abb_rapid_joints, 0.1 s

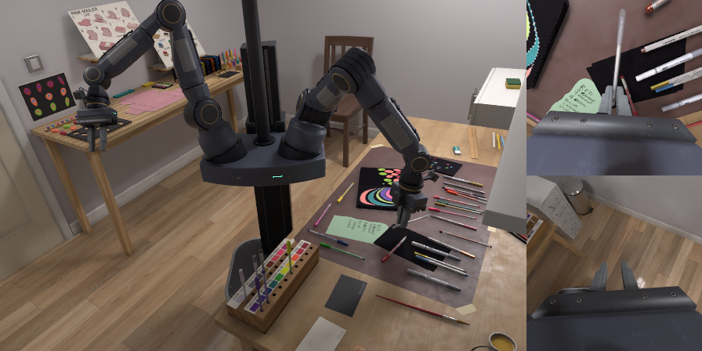R joints 46 -13 -11 113 27 47 -79, 313 -480 347, 60 2 -80, 3 -100 0, 24. L joints 4 51 -57 104 54 41 28, 355 453 58, 4 -10 -99, 91 41 0, 7. Torso joints 539. Base. Camera 1304 171 820, -85 -12 -51, -8 99 -10
T_ROB_R: MoveAbsJ [45.9,-12.7,-11.5,113.3,27.3,47.4,-79.5], vmax, fine, tool0;
T_ROB_R: g_MoveTo 24.0;
T_ROB_L: MoveAbsJ [4.4,51.0,-57.3,104.2,53.6,41.2,28.1], vmax, fine, tool0;
T_ROB_L: g_MoveTo 7.0;
Set_torso [539.1];
Set_base [0.0,0.0,0.0];

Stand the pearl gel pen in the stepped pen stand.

T_ROB_R: MoveAbsJ [45.9,-12.8,-11.5,113.3,27.3,47.5,-79.4], vmax, fine, tool0;
T_ROB_L: MoveAbsJ [1.4,51.3,-58.0,107.0,57.0,39.6,35.9], vmax, fine, tool0;
T_ROB_L: g_MoveTo 0.3;
Set_base [-0.1,0.0,0.0];
